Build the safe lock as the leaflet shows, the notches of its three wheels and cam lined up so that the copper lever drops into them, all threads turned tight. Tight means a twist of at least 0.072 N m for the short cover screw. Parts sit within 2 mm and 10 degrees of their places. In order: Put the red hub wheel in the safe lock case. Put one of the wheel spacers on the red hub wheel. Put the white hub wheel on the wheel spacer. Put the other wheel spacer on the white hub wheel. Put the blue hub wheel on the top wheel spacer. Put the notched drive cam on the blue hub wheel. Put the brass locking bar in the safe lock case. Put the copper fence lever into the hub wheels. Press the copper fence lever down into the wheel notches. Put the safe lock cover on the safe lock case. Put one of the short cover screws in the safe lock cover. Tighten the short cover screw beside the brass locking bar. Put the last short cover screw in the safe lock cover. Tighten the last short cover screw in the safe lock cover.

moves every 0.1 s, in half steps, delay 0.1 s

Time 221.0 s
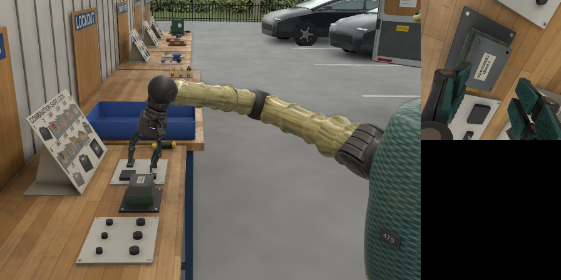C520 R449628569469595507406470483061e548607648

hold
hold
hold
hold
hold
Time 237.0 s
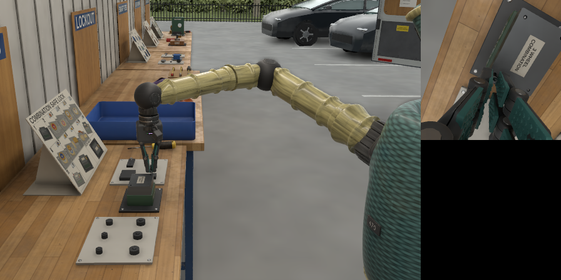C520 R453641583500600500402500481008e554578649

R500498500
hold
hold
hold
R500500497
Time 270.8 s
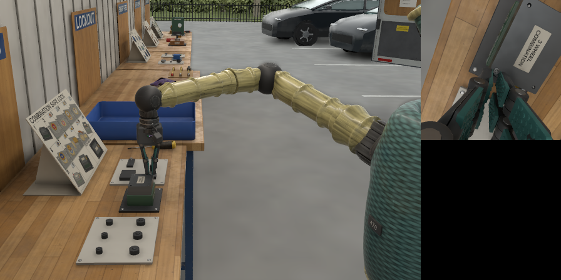C520 R453644585499600498401498485008e555582650

R506544495503536497500
R505542496505538496500
R505542496505538496500
R503540495504538499500
R502540496504538499500
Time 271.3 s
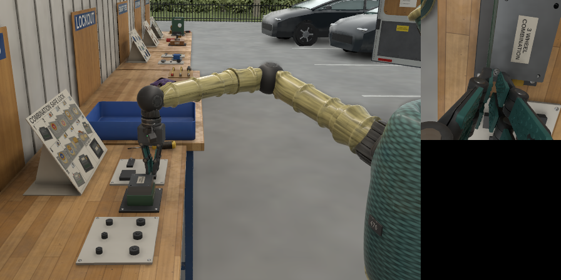C520 R454644585499600497402500517008e556582651

R500540497503538497500
R500540497503540497500
R499540496505540496500
R497540497505540496500
R496540498503534497500
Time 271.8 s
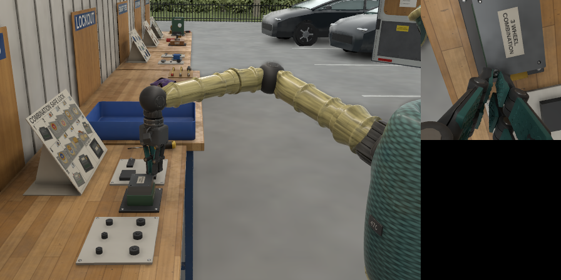C520 R456644584499600497413500550008e557582651

R494540500503520497500
hold
hold
R491522502506504498509
R491506502
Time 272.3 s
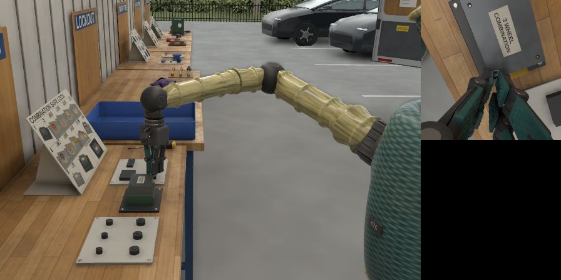C520 R457644584499600497419501559008e557582652

R491496502
R496490498
hold
hold
hold
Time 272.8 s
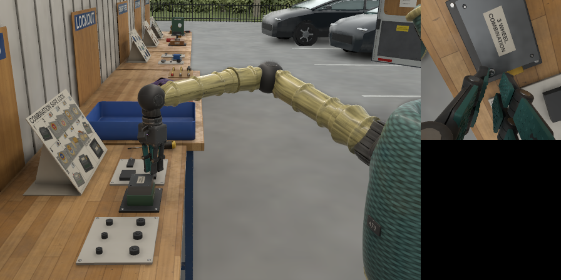C520 R455643584500600499420500560017e556581651

hold
R500498497500500500500
hold
R502500499
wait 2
R500502497
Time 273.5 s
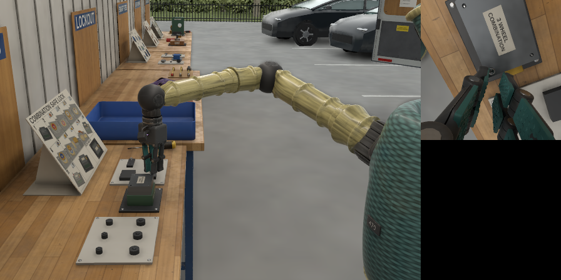C520 R455643584500600499420500560017e556581651

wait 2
R500500494502484499500
R499498490502466499497
R495500491500442500500
R491500495500420500500
R489504499500410500500
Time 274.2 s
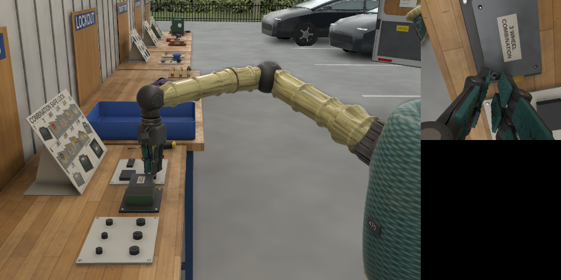C520 R455643583500600500407500538014e555581650

R489504499500414500500e495480491
R494502500500446500500e498474491
R499498498
hold
R500500500500500500500
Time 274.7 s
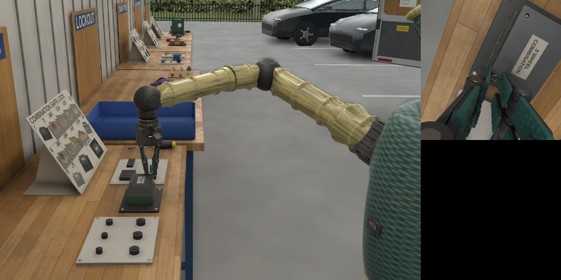C520 R453643583500600500402500481014e554578648

hold
hold
hold
hold
hold
R499498498
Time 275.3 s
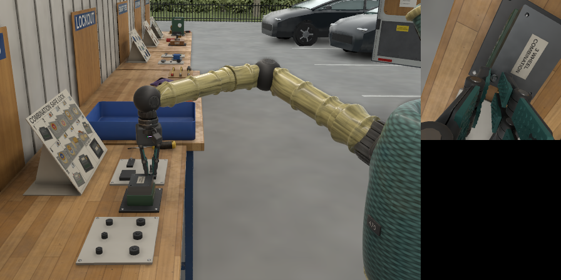C520 R453643583500600500402500481014e554578648

hold
hold
hold
R503500497
R503502497501500502500
R503506497
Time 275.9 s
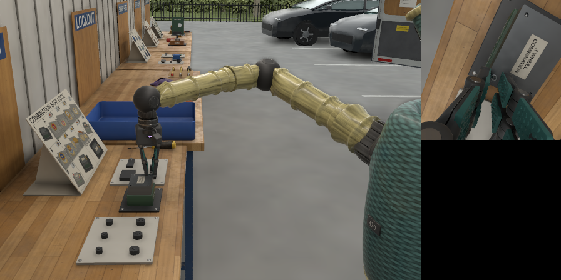C520 R453643583500600500402500481014e553578648

R502510499
hold
hold
R502512499502500499493
R502518499502500499493
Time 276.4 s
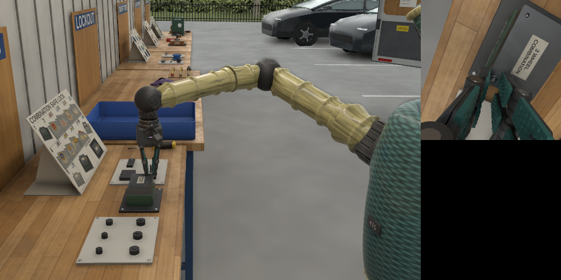C520 R453644583499600500402499481014e554578648

R502524499500500497493
R500526500
R500530500
R500534500
R500538500
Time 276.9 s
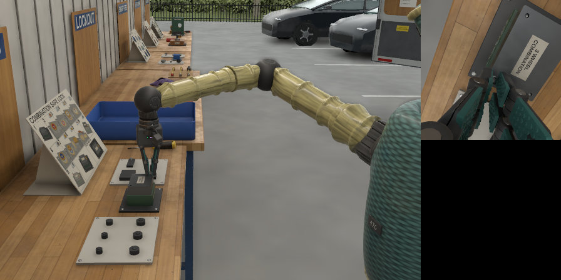C520 R453644583499600499402499481009e553578648

hold
R500540500
hold
hold
hold
hold
hold
hold
hold
hold
hold
hold
hold
R500542500
hold
hold
R500540500
hold
hold
R500542500
hold
hold
hold
hold
hold
R500540500
hold
R500542500
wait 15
R502544499502508499500
R503548500502522499500
R504548499503534497500
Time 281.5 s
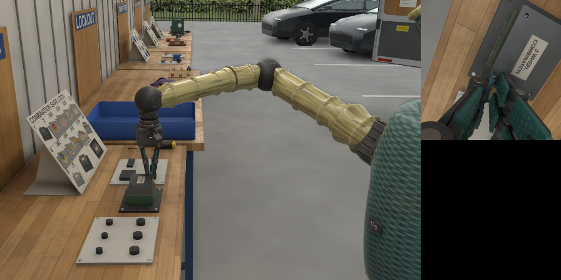C520 R453644583499600499401499483008e554579649

R507546499503538497500
R506544498503538497500
R506544498503538497500
R506542498502538499500
R506542498500538497500
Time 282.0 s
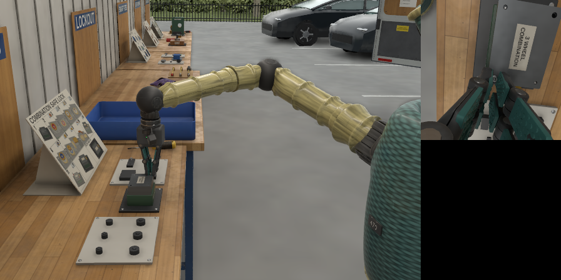C520 R454644583499600500401499516008e554579649

R506542495502538496500
R506542495503540497500
R506542495502538499500
R506542495502538496500
R505542496502530496500
